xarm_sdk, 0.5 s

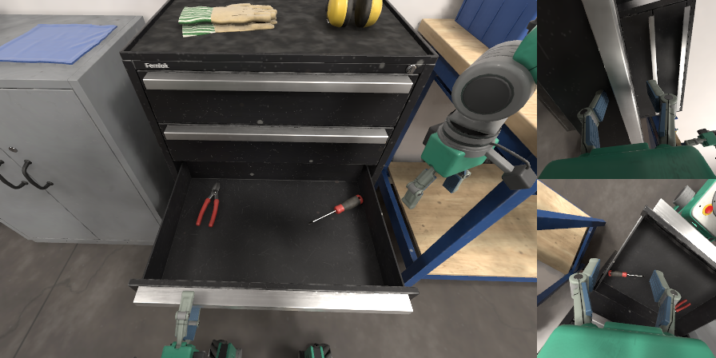R 408 -285 331, -1 -11 -99, -36 93 -9, 76. L 266 171 120, 100 0 3, -3 0 100, 60. Base. Head 2 49. Camera 118 2 702, 65 2 -76, 3 -100 0
right.set_servo_cartesian([408.4, -284.8, 331.2, -174.6, -2.9, -158.8])
right.set_gripper_position(557)
left.set_servo_cartesian([266.3, 170.6, 119.9, 88.1, 0.1, 90.1])
left.set_gripper_position(442)
base.move(0.0, 0.0, 0.0)
head.move(1.8, 49.4)

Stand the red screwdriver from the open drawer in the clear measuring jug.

right.set_servo_cartesian([445.5, -275.5, 281.7, -170.8, -6.6, -138.6])
right.set_gripper_position(414)
left.set_servo_cartesian([221.1, 202.2, 135.0, 90.2, -0.2, 90.2])
base.move(0.1, 0.2, 0.0)
